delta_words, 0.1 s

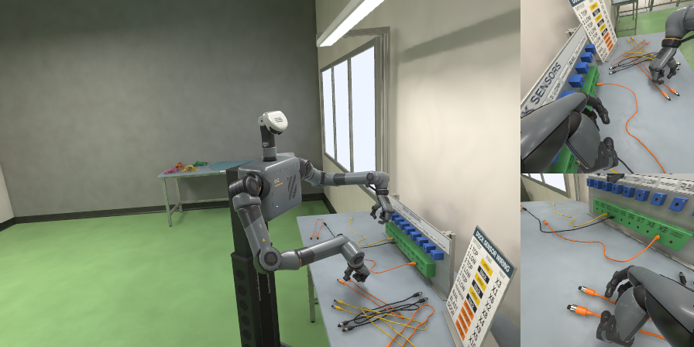R 340 809 1317, -34 89 30, 88 19 43, 12, tips 17 26 108, 26 66 109, 6 44 75, -13 40 67. L 545 647 1569, -42 90 11, -46 -32 83, 12, tips 17 -26 107, 26 -66 109, 6 -44 75, -13 -41 67. Base. Camera 849, -2 22 98, 100 9 0

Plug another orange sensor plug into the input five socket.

R left 14 down 11 away 13 close 1t500500500i501500500m500500500r500500500 L right 0 tipaway 0 open 1t500501500i500500500m500500500r500500499 B500500500
